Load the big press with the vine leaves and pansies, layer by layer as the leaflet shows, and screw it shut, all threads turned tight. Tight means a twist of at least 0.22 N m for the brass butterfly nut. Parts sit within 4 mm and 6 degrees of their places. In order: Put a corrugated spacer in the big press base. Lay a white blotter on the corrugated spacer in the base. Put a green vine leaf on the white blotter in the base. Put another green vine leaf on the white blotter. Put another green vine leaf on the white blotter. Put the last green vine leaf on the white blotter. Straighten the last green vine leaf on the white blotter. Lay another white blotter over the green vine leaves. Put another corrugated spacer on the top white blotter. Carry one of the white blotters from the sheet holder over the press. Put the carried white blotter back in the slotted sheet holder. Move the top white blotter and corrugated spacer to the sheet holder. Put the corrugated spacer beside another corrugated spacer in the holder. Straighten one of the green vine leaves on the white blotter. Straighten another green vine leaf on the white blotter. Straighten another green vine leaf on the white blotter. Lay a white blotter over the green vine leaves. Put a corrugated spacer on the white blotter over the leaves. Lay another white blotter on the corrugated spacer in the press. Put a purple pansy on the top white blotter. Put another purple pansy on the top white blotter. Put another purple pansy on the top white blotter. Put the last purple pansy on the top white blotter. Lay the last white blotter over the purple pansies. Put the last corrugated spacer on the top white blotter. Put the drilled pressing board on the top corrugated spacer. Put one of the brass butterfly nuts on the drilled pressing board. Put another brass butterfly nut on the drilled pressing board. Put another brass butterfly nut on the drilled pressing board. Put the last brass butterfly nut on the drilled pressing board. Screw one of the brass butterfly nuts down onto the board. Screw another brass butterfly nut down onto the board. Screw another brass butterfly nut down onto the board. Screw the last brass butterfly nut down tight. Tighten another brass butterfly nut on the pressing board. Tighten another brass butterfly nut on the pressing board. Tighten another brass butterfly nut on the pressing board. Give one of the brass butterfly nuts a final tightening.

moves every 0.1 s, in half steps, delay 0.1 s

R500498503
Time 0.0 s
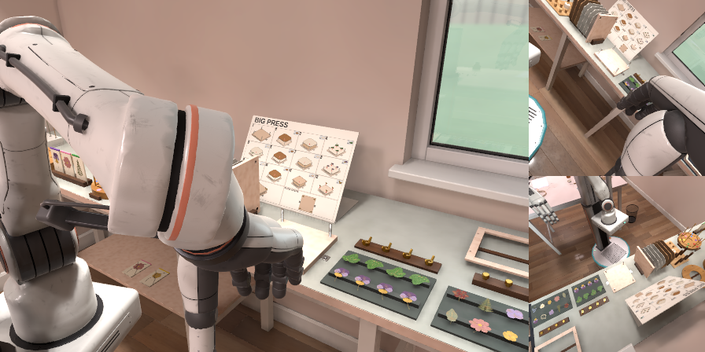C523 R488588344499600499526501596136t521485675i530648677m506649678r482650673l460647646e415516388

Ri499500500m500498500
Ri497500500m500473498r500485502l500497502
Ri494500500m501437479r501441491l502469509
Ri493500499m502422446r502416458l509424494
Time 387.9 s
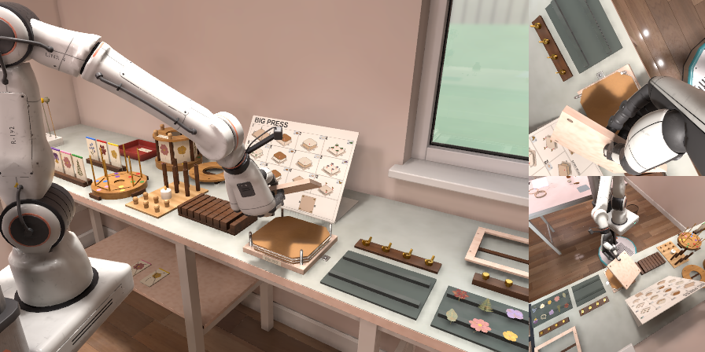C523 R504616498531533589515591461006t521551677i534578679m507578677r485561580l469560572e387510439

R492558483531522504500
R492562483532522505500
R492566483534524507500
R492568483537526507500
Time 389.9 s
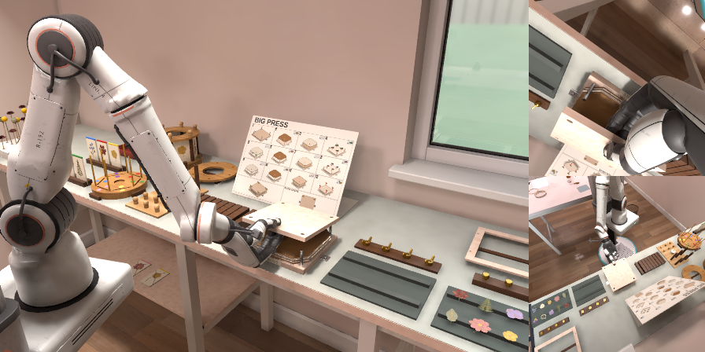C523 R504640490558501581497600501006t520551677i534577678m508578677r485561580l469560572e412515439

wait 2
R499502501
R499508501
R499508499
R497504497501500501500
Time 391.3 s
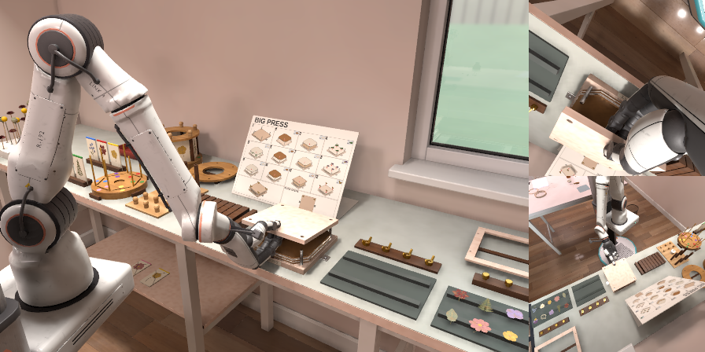C523 R503642490558504581494600499006t521551677i534577678m508579677r485561580l469560572e412515439

R496502498484500512500t504525491i497486495m501492497r500501499l500500499
R497502500481500515500t503519494i497488496m501494498
R499502501478500515500t502516495i497489496m499496498
R500500503480500514500t502513496i498490496m499496498l501500500
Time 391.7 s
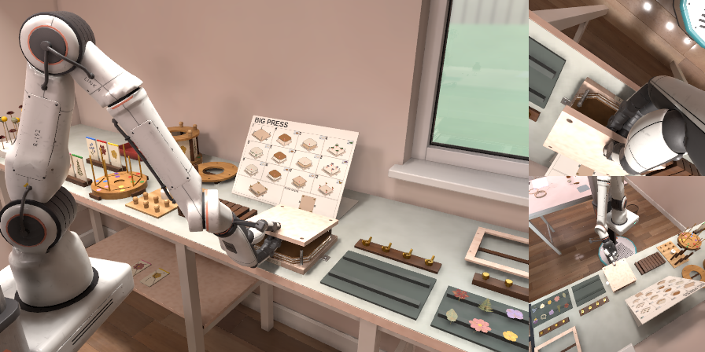C523 R503643490558514580488599492006t521551677i534578679m509580678r485561579l468560572e408514440

R500498503480500514500t502511497i498491497
R499500501481500515500t502510497i498492497
R500500500483500514500t502509498i498493498m500495498
R501500501481500512500t502508498r500500501
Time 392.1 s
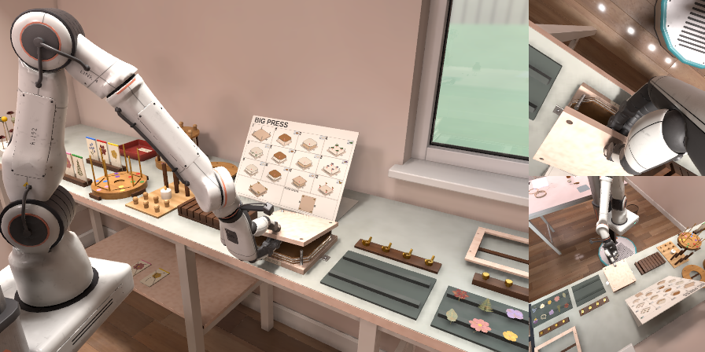C523 R503644490555534576477594475007t520551677i534578679m509582679r485562579l468560572e404513441

R501500501481500512500t502507498r500499501l501499501
R500500500488500508500i499492497r500499502l501499502
R500500500
Rr500499502l501499502
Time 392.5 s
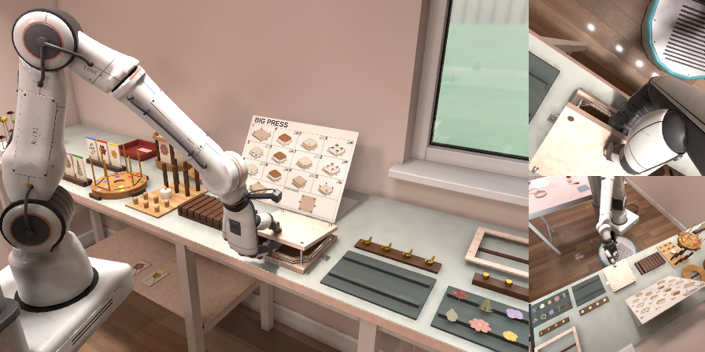C523 R504645490552546572471589464008t521551677i534580680m509581679r486561580l469559572e404513443

Rt501507499
Rt501505499i498494498m500497498
R499498499499500501500t500502500i499498500m500499500r500501499l500501500
R499498499497500503500t500500499i500501500m500501500l500501499
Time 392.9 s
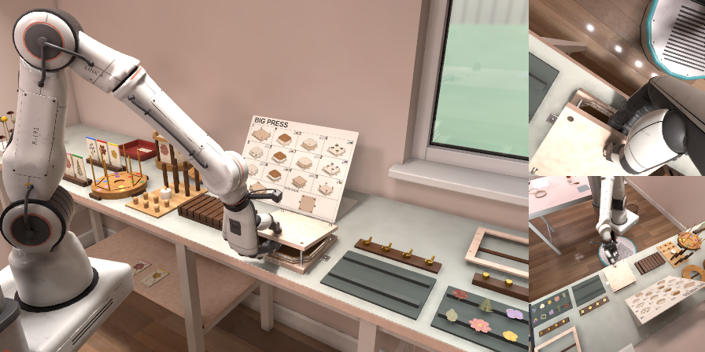C523 R504645490552547572470588464008t521550677i534579679m510581679r486560582l469558574e404513443

R497496500497500503500t500499500i500501500m500501500
R496496498496500501500t500498499i500502499m500502499
R496498496496500501500t500497500m500502500
R496502493496500504500t500495500i500506499m500505499r500499502l500499502
